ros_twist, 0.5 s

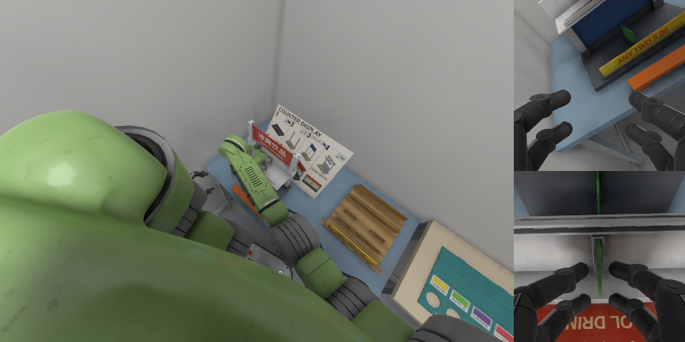R 470 219 197, 54 -15 -83, 26 97 0, 19, tips 18 -17 146, 18 17 146, -18 17 146, -18 -17 146. L 271 401 127, 82 -25 -52, -52 -70 -49, 57, tips 19 36 146, 18 -36 146, -18 -36 147, -18 36 146. Base. Camera 89 35 839, 43 24 -87, 49 -87 0

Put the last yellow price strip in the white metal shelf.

right_twist: {linear: {x: -0.080, y: -0.073, z: 0.076}, angular: {x: 0.34, y: 0.01, z: -0.23}}
right_gripper: {position: 0.022}
right_thumb: {thumb_x: 0.000, thumb_y: 0.000, thumb_z: 0.000}
right_index: {index_x: 0.000, index_y: 0.000, index_z: 0.000}
right_middle: {middle_x: 0.000, middle_y: 0.000, middle_z: 0.000}
right_ring: {ring_x: 0.000, ring_y: 0.000, ring_z: 0.000}
left_twist: {linear: {x: 0.000, y: 0.000, z: 0.000}, angular: {x: 0.00, y: 0.00, z: 0.00}}
left_gripper: {position: 0.057}
left_thumb: {thumb_x: 0.000, thumb_y: 0.000, thumb_z: 0.000}
left_index: {index_x: 0.000, index_y: 0.000, index_z: 0.000}
left_middle: {middle_x: 0.000, middle_y: 0.000, middle_z: 0.000}
left_ring: {ring_x: 0.000, ring_y: 0.000, ring_z: 0.000}
cmd_vel: {linear: {x: 0.000, y: 0.000}, angular: {z: 0.000}}
